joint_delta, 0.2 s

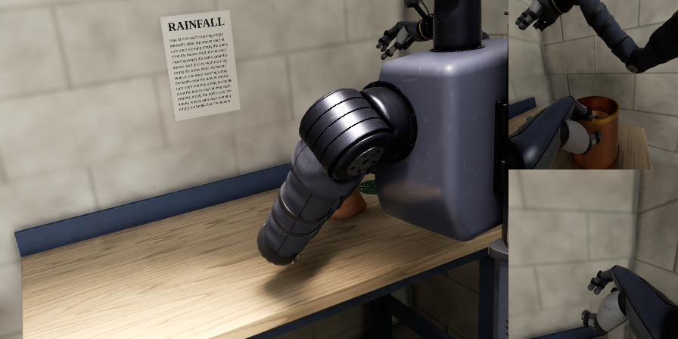R joints 39 58 0 109 46 -67 62, 609 -417 1131, 67 36 -65, 70 -59 40, 37, tips 15 21 124, 24 73 125, 6 73 125, -10 40 66, -22 39 59. L joints 40 1 -70 97 61 -38 17, 322 -279 848, -39 -59 -70, -47 78 -40, 0, tips 16 -38 123, 24 -53 125, 6 -51 124, -10 -40 64, -21 -39 58. Torso joints 605. Base. Camera -479 705 1294, 82 -48 -30, -53 -84 -12

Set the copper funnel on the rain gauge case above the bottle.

R500500500500500500500499t500500500i500499500m500500500r500500499l500500500 L499500500500499502499500t506460477i494521490m498518488r500500497l501500498 B500500500
